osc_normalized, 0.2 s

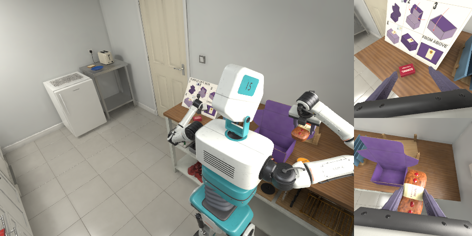R 392 -201 371, 50 0 -86, 0 -100 0, 60. L 483 574 124, 56 40 -72, 66 -74 11, 105. Base. Camera -594 -358 1034, 55 63 -56, 71 -70 -9

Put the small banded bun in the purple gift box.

[0.000, 0.000, 0.000, 0.000, 0.000, 0.000, 0.08, 0.043, 0.076, -0.109, -0.027, 0.165, 0.153, -0.64, 0.000, 0.000, 0.000]
